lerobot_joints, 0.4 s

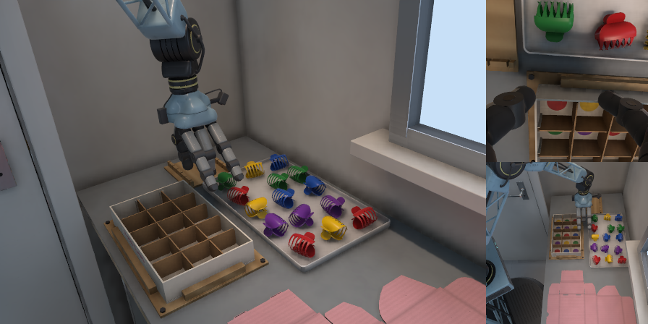R joints -10 37 2 99 -5 47 133, 723 121 94, -4 -4 -100, -47 -88 6, 68, tips 0 -47 176, 30 125 157, 0 45 178, -30 124 157. Torso joints 458. Base. Camera 47 -392 527, 77 45 -46, 47 -88 -8
{"j1.pos": -9.5, "j2.pos": 36.9, "j3.pos": 2.2, "j4.pos": 99.0, "j5.pos": -4.7, "j6.pos": 46.7, "j7.pos": 132.5, "grip.pos": 45, "thumb_x.pos": 0.0, "thumb_y.pos": -46.7, "thumb_z.pos": 176.4, "index_x.pos": 30.3, "index_y.pos": 124.6, "index_z.pos": 156.8, "middle_x.pos": 0.0, "middle_y.pos": 45.0, "middle_z.pos": 178.5, "ring_x.pos": -30.3, "ring_y.pos": 124.2, "ring_z.pos": 157.2, "t1.pos": 458.1, "forward.pos": 0.0, "left.pos": 0.0, "turn_left.pos": 0.0}

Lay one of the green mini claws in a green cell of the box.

{"j1.pos": -6.6, "j2.pos": 40.8, "j3.pos": 2.9, "j4.pos": 92.0, "j5.pos": -3.9, "j6.pos": 48.4, "j7.pos": 128.4, "grip.pos": 46, "thumb_x.pos": 0.0, "thumb_y.pos": -48.2, "thumb_z.pos": 176.4, "index_x.pos": 30.3, "index_y.pos": 124.7, "index_z.pos": 157.2, "middle_x.pos": 0.0, "middle_y.pos": 46.0, "middle_z.pos": 178.5, "ring_x.pos": -30.3, "ring_y.pos": 124.7, "ring_z.pos": 156.7, "t1.pos": 459.3, "forward.pos": 0.0, "left.pos": 0.0, "turn_left.pos": 0.0}
